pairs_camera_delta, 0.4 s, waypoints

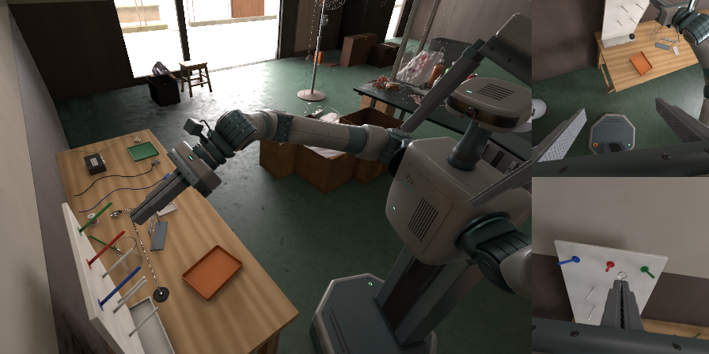R -250 77 545, -72 68 -14, -60 -52 61, 2. L 251 -27 387, -39 64 66, -39 -77 51, 128. Camera 1659, 3 -78 -62

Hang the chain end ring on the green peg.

R: position x=-37 y=-32 z=+39 rotation rx=-0.1 ry=-0.1 rz=+0.0 grip=-2 | L: position x=+0 y=+0 z=+0 rotation rx=-0.1 ry=+0.0 rz=+0.0
